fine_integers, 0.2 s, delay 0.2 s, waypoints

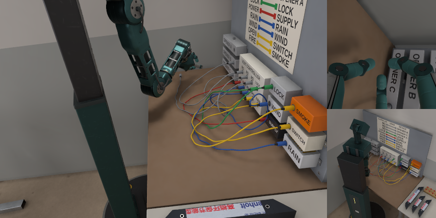R 476 305 97, 75 43 -50, 65 -38 66, 27, tips 0 -22 152, 19 11 152, -19 11 152. Base. Camera -55 -872 605, 21 83 -52, 94 -31 -11
47621,30455,9695,19958,16378,14713,2709,0,-2153,15215,1939,1119,15189,-1872,1081,15242,0,0,0

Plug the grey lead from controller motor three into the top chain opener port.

46323,31105,8679,19703,18499,14947,2767,0,-2160,15214,2017,1218,15194,-1900,1051,15238,24,0,3
